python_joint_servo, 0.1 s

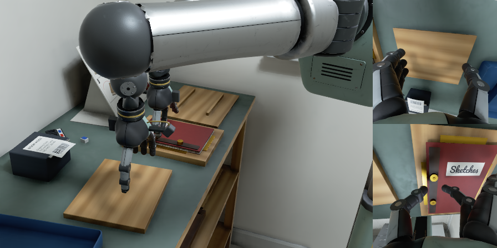R joints 96 -6 -126 76 -61 13 -114, 527 24 72, 1 -9 -100, 31 -95 9, 28, tips 0 -24 145, 23 101 131, 0 22 147, -23 100 132. L joints 92 64 -110 120 -66 -7 72, 429 280 110, 4 -13 -99, -31 94 -14, 118, tips 0 69 145, 23 -67 147, 0 -67 147, -23 -67 147. Torso joints 816. Base. Camera -74 935 654, 44 -77 -46, -86 -51 5
right.servo_j([1.672, -0.113, -2.197, 1.323, -1.060, 0.223, -1.997])
right.gripper.move(0.028)
right.move_thumb(0.000, -0.024, 0.145)
right.move_index(0.023, 0.101, 0.131)
right.move_middle(0.000, 0.022, 0.147)
right.move_ring(-0.023, 0.100, 0.132)
left.servo_j([1.599, 1.110, -1.929, 2.100, -1.144, -0.117, 1.262])
left.gripper.move(0.118)
left.move_thumb(0.000, 0.069, 0.145)
left.move_index(0.023, -0.067, 0.147)
left.move_middle(0.000, -0.067, 0.147)
left.move_ring(-0.023, -0.067, 0.147)
torso.move(0.816)
base.move(0.000, 0.000, 0.000)

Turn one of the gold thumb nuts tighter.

right.servo_j([1.674, -0.121, -2.208, 1.310, -1.048, 0.224, -2.137])
right.gripper.move(0.029)
right.move_index(0.023, 0.103, 0.129)
right.move_middle(0.000, 0.022, 0.146)
right.move_ring(-0.023, 0.103, 0.129)
left.servo_j([1.602, 1.111, -1.928, 2.102, -1.147, -0.115, 1.263])
left.move_index(0.023, -0.067, 0.146)
torso.move(0.815)
